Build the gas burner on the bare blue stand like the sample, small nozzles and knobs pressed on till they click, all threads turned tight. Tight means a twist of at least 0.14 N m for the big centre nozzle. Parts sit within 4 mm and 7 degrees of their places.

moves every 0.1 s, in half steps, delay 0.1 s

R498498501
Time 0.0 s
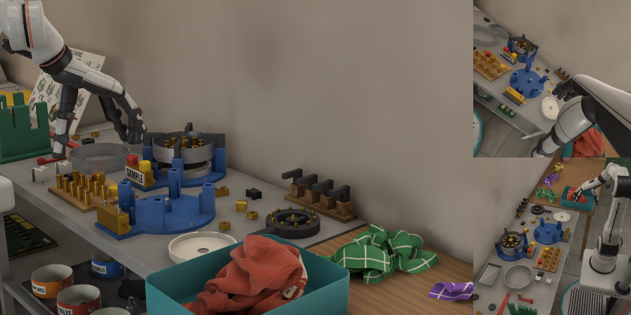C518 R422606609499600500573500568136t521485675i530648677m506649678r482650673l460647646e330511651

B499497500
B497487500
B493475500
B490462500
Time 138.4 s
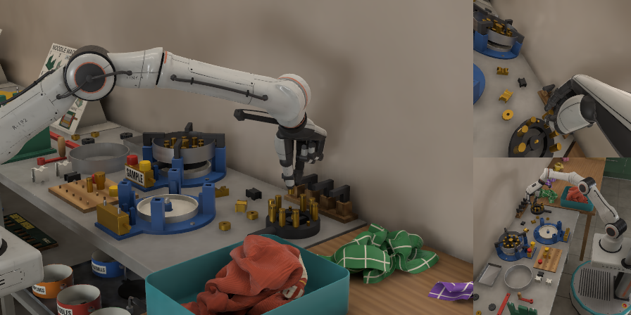C518 R529649666501600509530491595003t521555676i534582678m509578677r486561579l469560572e422569613

hold
hold
R494516499
R493534500503500500500
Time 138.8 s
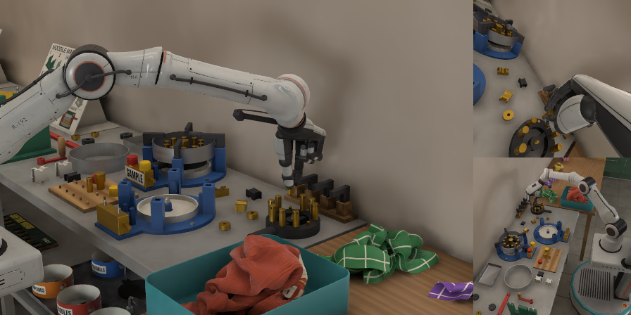C518 R528650667501600509530491595003t521555676i534582678m509578677r486561579l469560572e422568613

R494544499
R496540498
R496536498
R497528500
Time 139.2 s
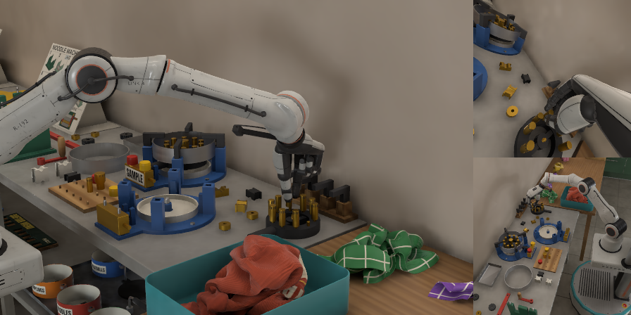C518 R528658667501599511530490595003t521556676i534582678m509578677r486561579l469560572e423570613

R499528498t500515495i498488496m500496499
R499524498t502516495i498490497m500494497
R499508498
R497500500m500497499
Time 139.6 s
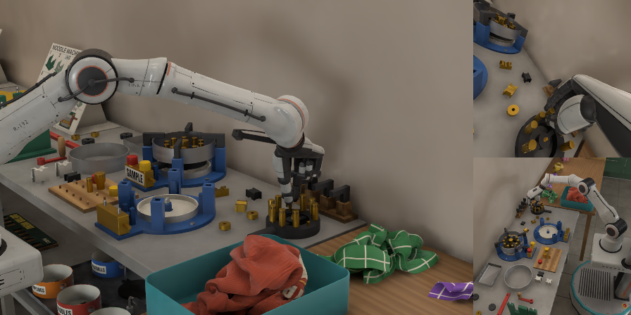C518 R528659666501599511530490595001t520557676i535583678m509576676r486561579l469560572e424571613

hold
hold
R497484500t504515495i497488496
R497470500
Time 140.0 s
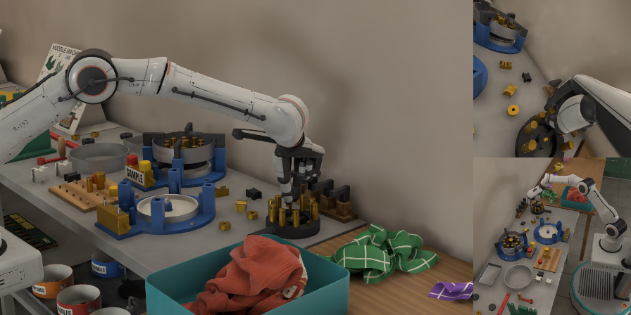C518 R528659666500599510530490595001t520557676i535583679m509576677r486561579l469560572e424570613

R498456501
R497456500
R497466500
R497476500
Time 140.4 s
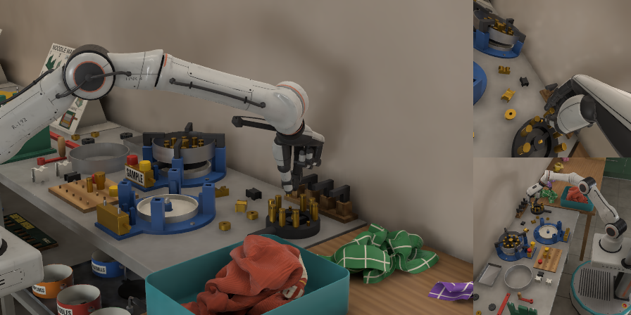C518 R528651666501599510530490595001t521557676i535583679m509576677r486561579l469560572e422568613

R498484501
hold
hold
hold
Rt505515495i497487495
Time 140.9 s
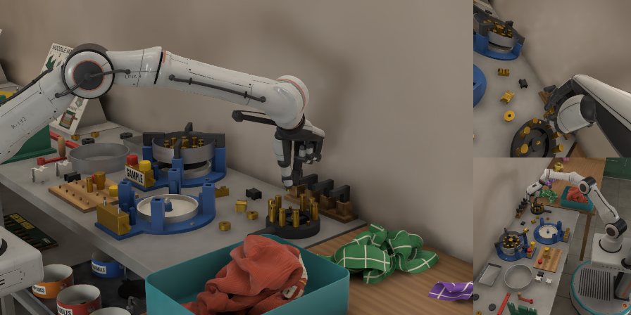C518 R528649667500599510530490595001t521557676i535583679m509576677r486561579l469560572e422568613

hold
R499498498
R499506496504500502500
R501516494508500504500
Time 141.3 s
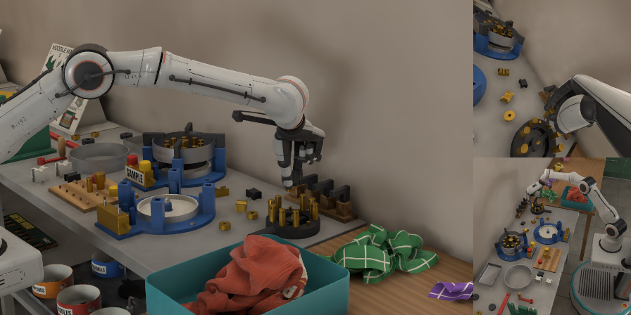C518 R528650666500599511530490595001t521557676i535583678m509576677r486561579l469560572e422568612

R503532493508500504500
R504542495508500504500
R500542497
R499536498
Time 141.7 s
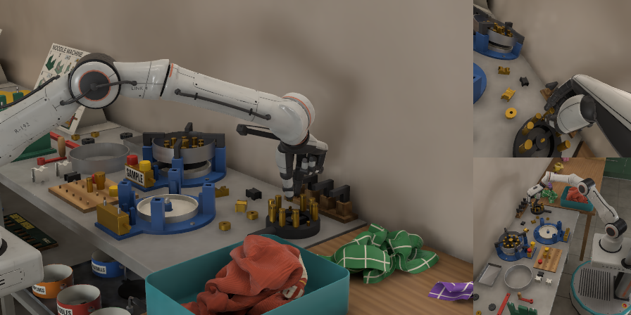C518 R529658666497599516530486594001t521557676i535583678m509576676r486561579l469560572e426574611

R497528500
R497524500
R497520500
R497514500
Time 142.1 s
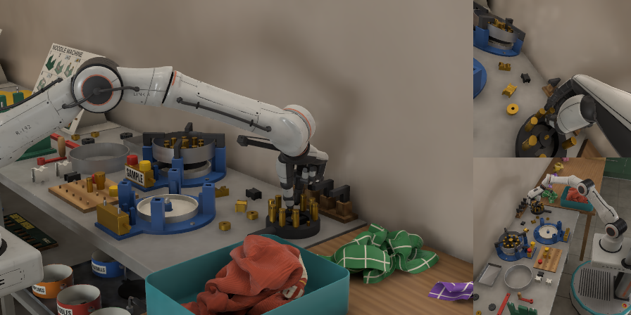C518 R529662666497599517530485594001t521557676i535583678m509575676r486561579l469560572e427575611

R496506501t505515495i496486495m500498499
R496500501
hold
hold
Rt503508498i498493498m500499500
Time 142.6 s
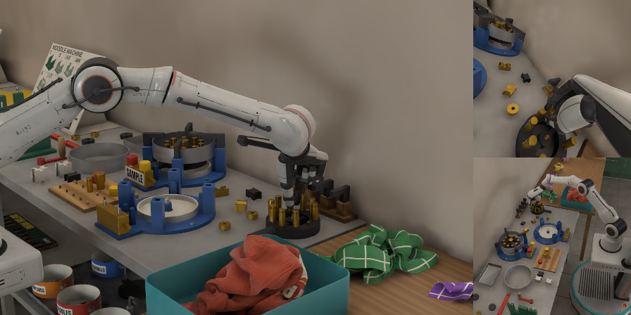C518 R529661666497599516530485594001t521557676i535583678m509575676r486561579l469560572e427575611

Rt500501500i501500500m500500501
Rt500499500i500501500m500501500
Rt500498500i500501500m500502500
Rt500498500i499502500m500503500
Rt500498499i499502499m500504500
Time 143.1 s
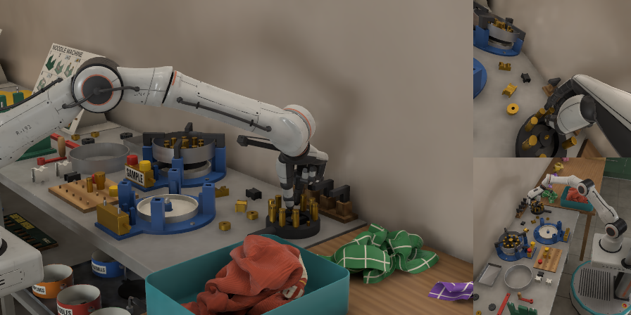C518 R529662666497599516530485594004t521555676i535586679m509576676r486561579l469560572e427575611

R498498501t500493500i499505499m500510501r500498505l501498505
Rt500493500i499504499m501512501l500498504
Rt501494501i499502500m501510502r500498510l501497508
R497496500i500498500m500502501r500498507l500499505
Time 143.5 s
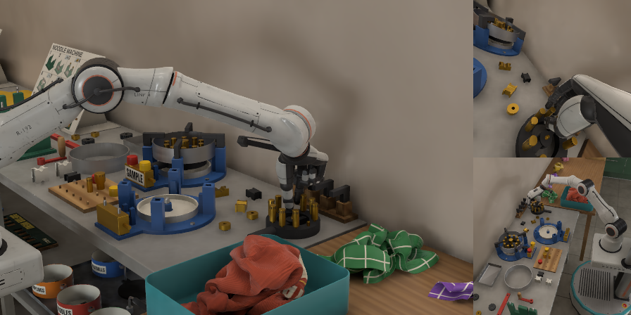C518 R529662666497599516530486594020t521548676i534591678m509588677r486559584l469558576e427575611

R497482500i500496500r499500505l500500504
R497458500m500497500r500500503l501500502
R490438502500504500500t500498500i500501500m500501500r500500503l501500502
R474428508500512500500l501500502
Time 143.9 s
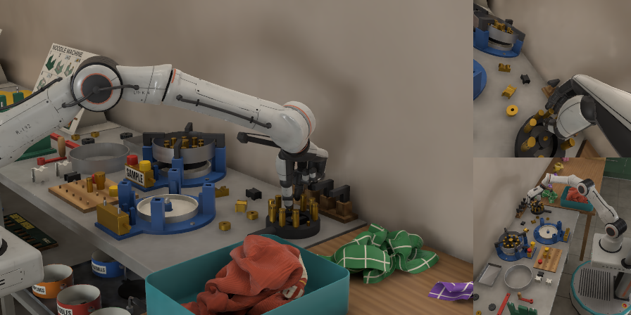C518 R529656666497599516530485594020t521546677i534587678m509588678r486558591l469556582e425571611

R455440517500520500500t500498500r500499502l500500502
R437468522497526500500l500499502
R427492525497530500500
R422498525497534500500
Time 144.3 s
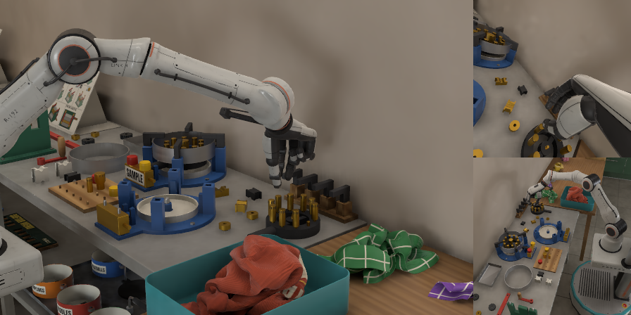C518 R518647669500599516545486588024t521544677i534589678m509589678r486557594l469556584e409553612

R418496526497536500500l501500500
R415498528497536500500
R416498527498536501500
R421498526498534501500
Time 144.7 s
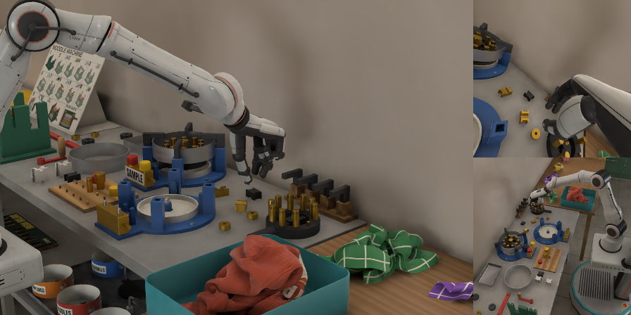C518 R501647675504599514568487572024t521544677i534589678m509589678r486557594l470556584e389540614

R427498525496530501500
R441498520496524501500
R458498513498518501500
R468500510498514501500
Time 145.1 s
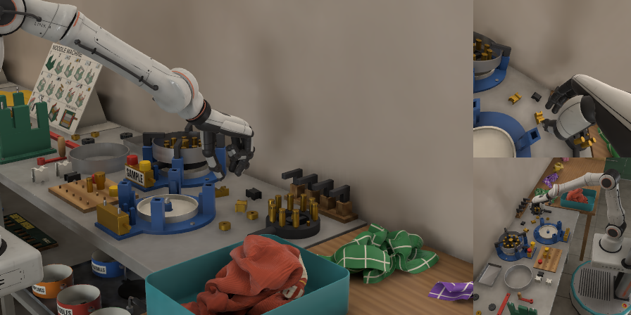C518 R488646680507599511582488556024t521544677i534589678m509589678r486557594l470556584e376535614

R468500510498514501500
R466498511498514501500
R470498509498512501500
R472498510500512503500
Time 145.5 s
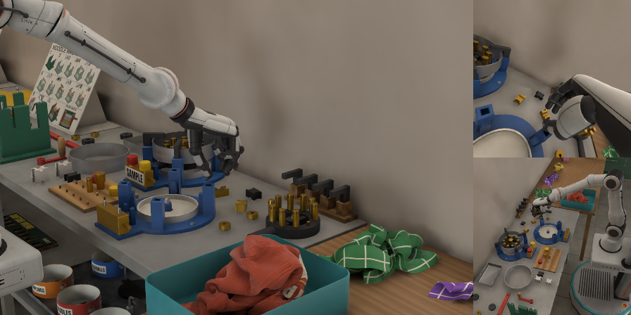C518 R481646682508599510587488547024t521544677i534589678m509589678r486557594l470556584e370533614

R474498508500512503500
R473498507498512501500
R471500508498512501500
R472498510500512500500
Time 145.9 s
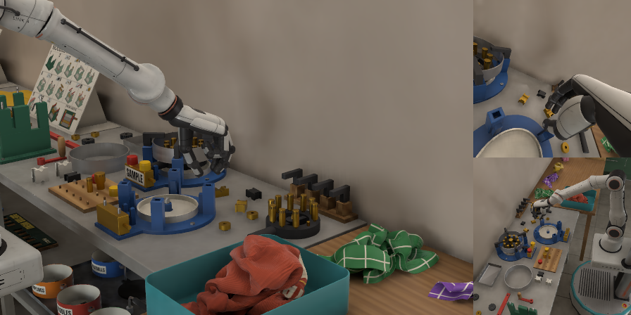C518 R475646684508599509591489540024t521544677i534589678m509589678r486557594l470556584e366532613

R466498511500516500500
R456498514498520501500
R453498516498522501500
R445498519498526501500
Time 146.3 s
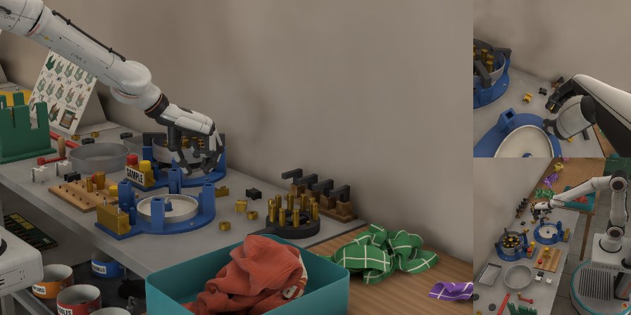C518 R467646687509599507596490528024t521544677i534590678m509590678r486557594l470556584e362532612

R431500524498532501500
R422496528498534501500
R419498528498536504500
R419500528499538506500
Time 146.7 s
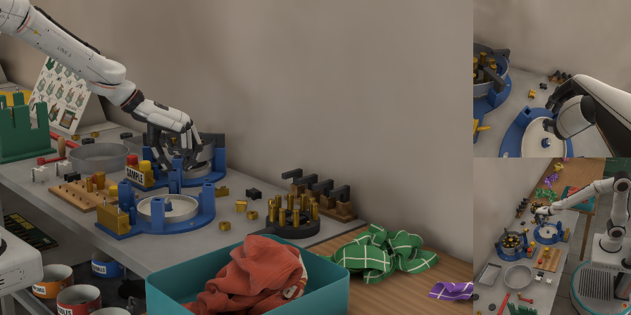C518 R452645692511599504599489504024t521544677i534590678m509590678r486557594l470556584e358531613

R419504528499536506500
R419506528497536507500
R417506529497536507500
R417508529497536507500
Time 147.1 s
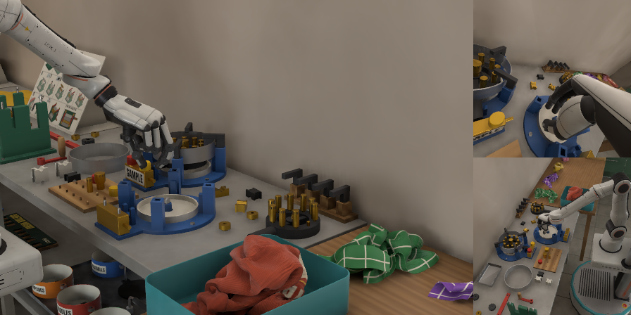C518 R435646698510599501597490476024t521544677i534590678m509590678r486557594l470556584e358532620

R417510529497536507500
R417512529497538507500
R419510528500538507500
R418510526500536507500
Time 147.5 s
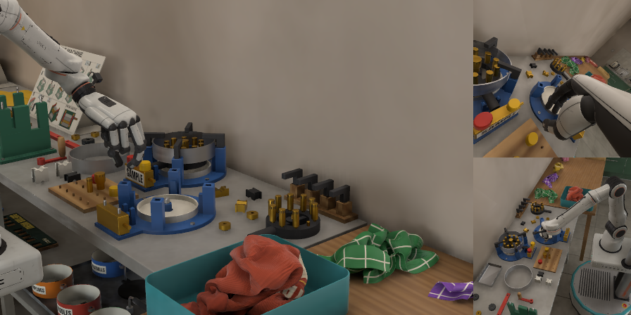C518 R418647704509600498586491450024t521544677i534590678m509590678r486557594l470556584e357535631

R418510526500536507500
R421512526500536507500
R422512525500536507500
R436516520500528507500
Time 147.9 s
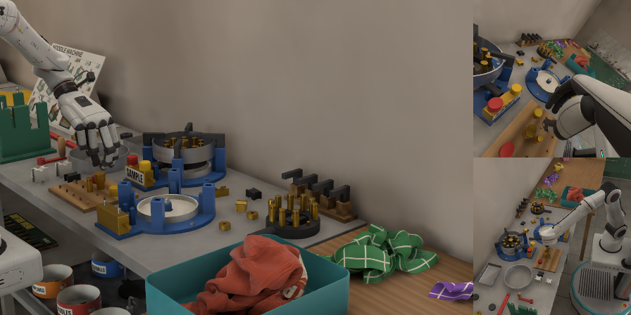C518 R401649709507600497570493429024t521544677i534590678m509590678r486557594l470556584e356540642

R459522512500518507500
R481522504
R496514501501502504500
R499506498
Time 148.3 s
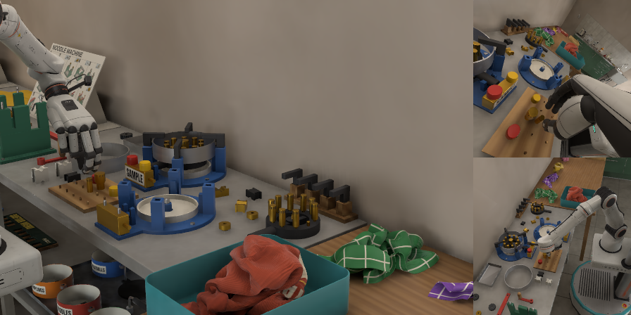C518 R393653712504600496561494421024t521544677i534590678m509590678r486557594l470556584e355542647

hold
hold
hold
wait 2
R502500496
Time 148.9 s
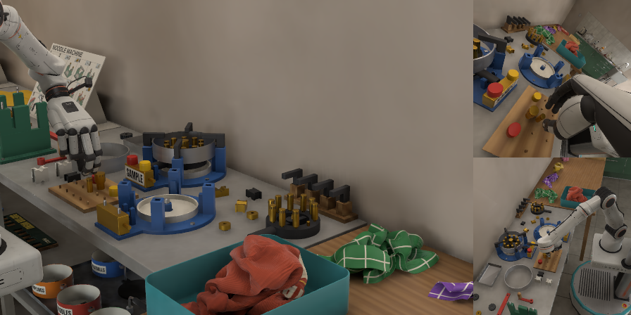C518 R393654712503600496561495421024t521544677i534590678m509590678r486557594l470556584e356542647

R504500495
hold
hold
hold
R506516501
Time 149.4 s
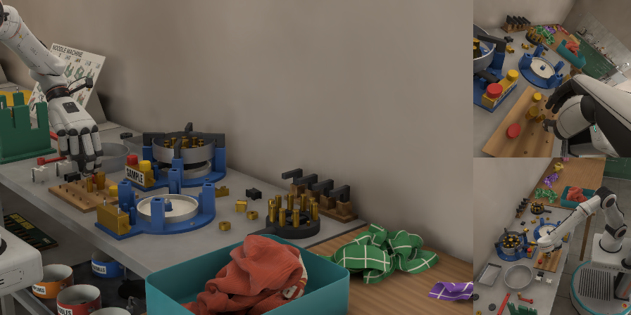C518 R393654712503600496561495421024t521544677i534590678m509590678r486557594l470556584e356542647

R510534503
R508542501
R503534500
R499518498
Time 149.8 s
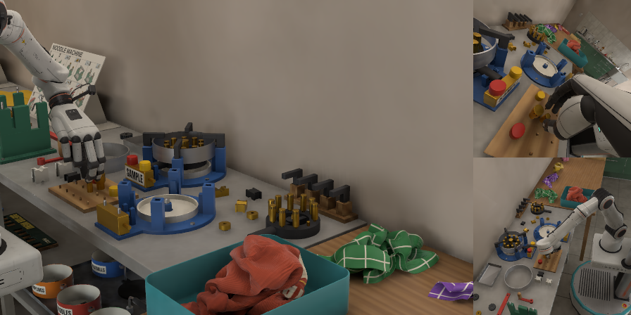C518 R395661712503600496561495421024t521544677i534590678m509590678r486557594l470556584e357545651

hold
hold
R500498497t500503500i500498500m500497500
Rt500505500i500496500m500495500
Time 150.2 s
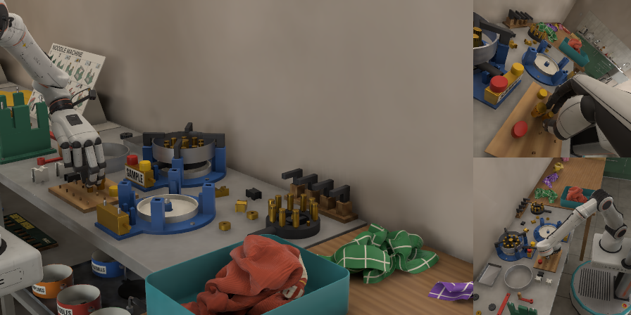C518 R395663712503600496561495421024t521544677i534589678m509589678r486557594l470556584e357545651

Ri500496500m500495500
Rt500504500i500495500m500495500
Rt500504500i500495500m500495500
Rt500504500i500495500m500495500
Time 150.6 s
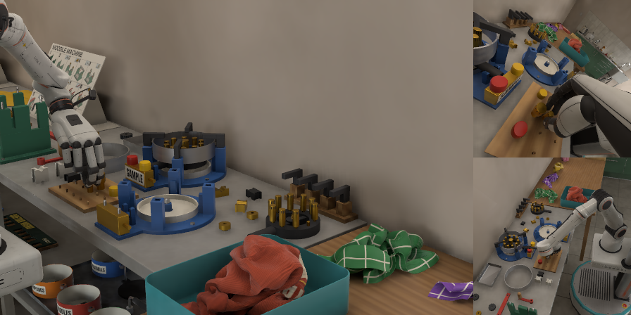C518 R395663712503600496561495421012t522549677i534584678m509583678r486557594l470556584e357545651

Rt500499500i500495500m500495500
Ri500495500m500499500
Ri499495500
Rt500502500i499499500m500499500
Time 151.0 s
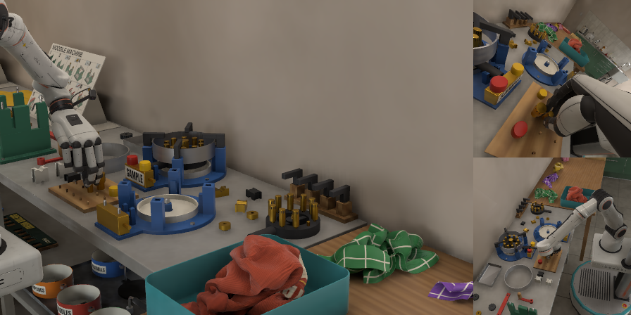C518 R395663712503600496561495421009t521548677i534578678m509579678r486557594l470556584e357545651

Rt501509498i499498499m500496498r500500498l500500499
Rt501512496i499497498m500494497r500500496l500500496
Rt501513496i499495498m500494497r500500496l501500496
Ri499494498m499493497r500500496l501501496
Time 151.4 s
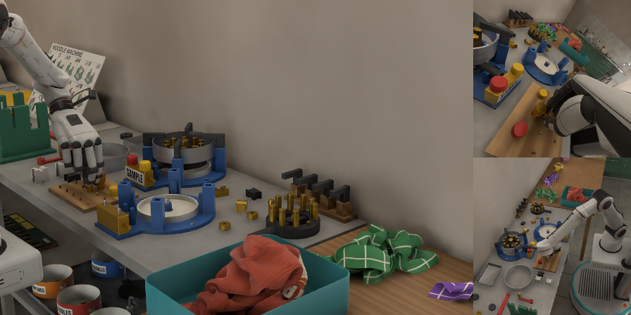C518 R395663712503600496561495421006t522551676i534578678m509578678r486557591l470556582e357545651

Rr500500496l501501496
Rr500500496
Rm500494498r500501496l500501497
R500494497m500495498r500501496l500501497
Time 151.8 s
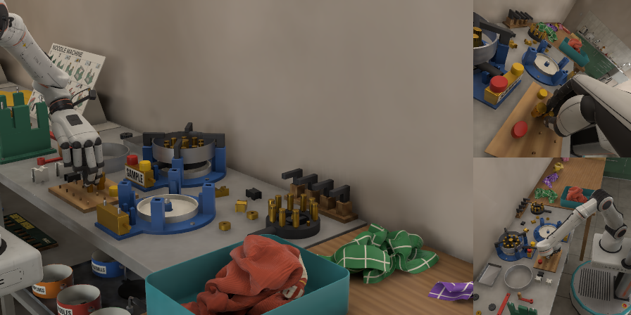C518 R395663712503600496561495421005t522551676i534577678m508577678r486557586l470557577e357545651

R500472497
R500444497r499501497l500501497
R507422495
R516414488t500512496m500494497r499502498l500501498
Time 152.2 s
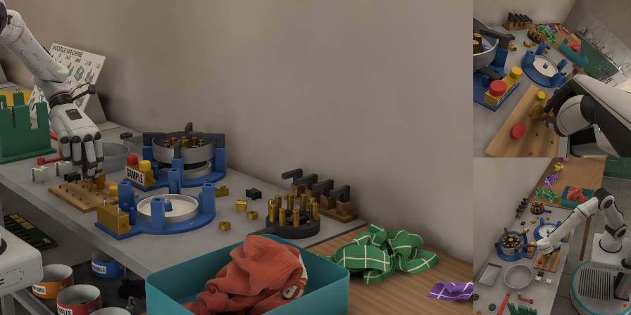C518 R395655712503600496561495421005t522551676i534577678m509578678r486558582l469558574e356542646

R548438474t500514496i498493498m500493497l500501499
R582464460t501516495i498493497r500502499
R599484450i498492497m499492496r500502499
R601486449t501516495
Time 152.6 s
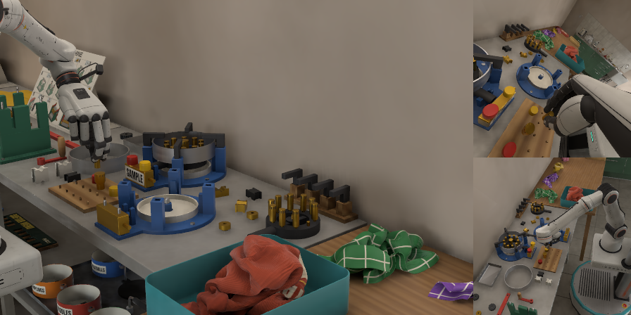C518 R407643707502600496561496421004t522551676i534577678m509578678r486560580l469560572e360538639

R601488449
R599490450
R601494449
R601494449
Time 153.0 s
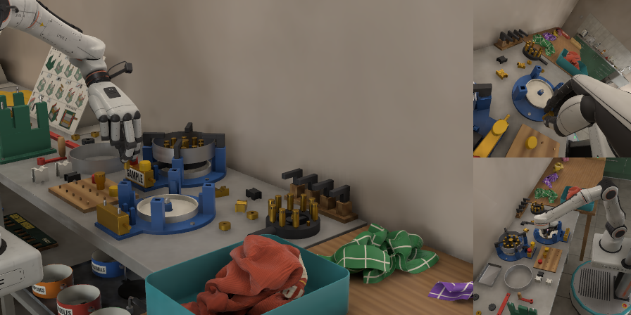C518 R429641696502600496561496421004t521552676i534577678m508577678r486561580l469560572e365537634

R601496449
R601498449
R601500449
R600498451
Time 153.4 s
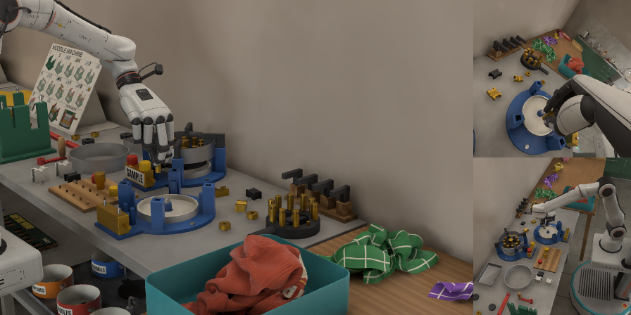C518 R451641686501600496561496421004t521552676i534577678m508577678r486561580l469560572e372538632

R600498451
R599500450500500497500
R601500449
R599498450
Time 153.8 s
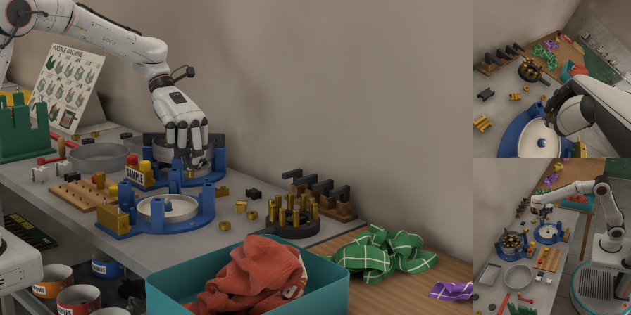C518 R472641676501600497561497421004t521552676i534577678m508577678r486561580l469560572e380541632

R599500450
R599502450
R598504451
R599504450
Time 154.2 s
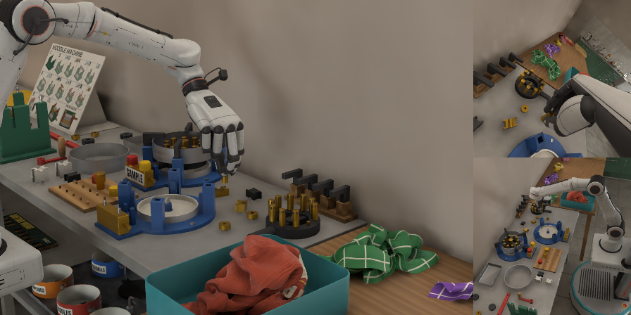C518 R494641665501600497561497421004t521552676i534577678m508577678r486561580l469560572e391546632

R602506450
R600508451
R600510451
R599508450
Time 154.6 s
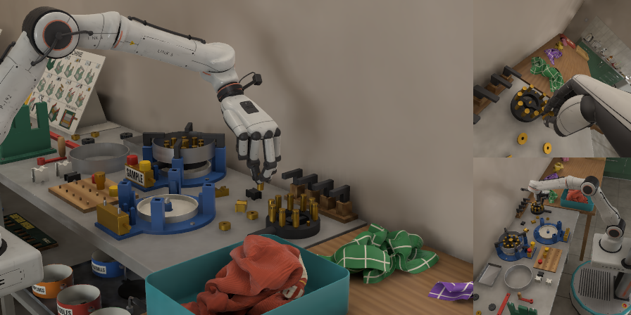C518 R515643655501600497561497421004t521552676i534577678m508577678r486561580l469560572e404555631

R598510451500500497500
R593512454
R564520470
R533522484
